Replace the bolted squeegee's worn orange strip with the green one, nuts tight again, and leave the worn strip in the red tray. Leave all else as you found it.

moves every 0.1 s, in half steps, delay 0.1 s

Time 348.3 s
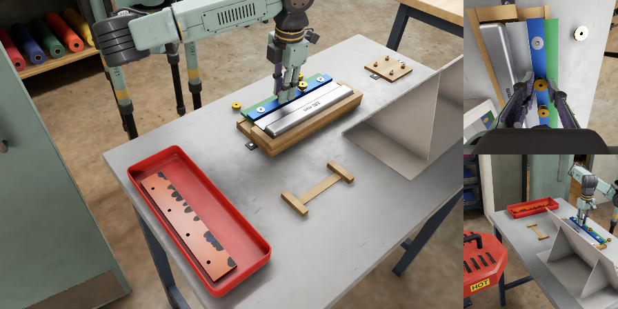C546 R529633430499600500456500590024e442590416

R506500501500616498500e500504498
R506500499500616498500e502504498
R506500499500616498500e500498500
R506500499498616498500e500500500
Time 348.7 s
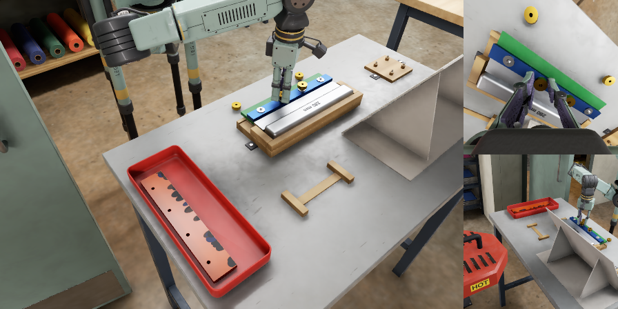C546 R529633430499600500542500591024e443591416

R506500497498616498500e502500500
R506500497498618498500e500498502
R506500497498616498500e502500500
R504500497500618498500e500496502
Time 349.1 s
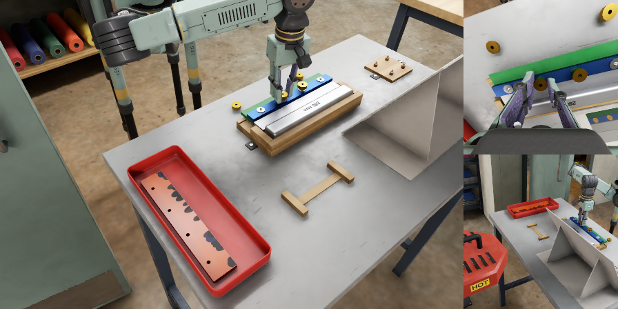C546 R530633430499600500596500526024e442590416

R504500497500616500500e500500500
R504500497498616500500e499490506
R504500497498618500500e497482509
R502500498500610500500e497488507
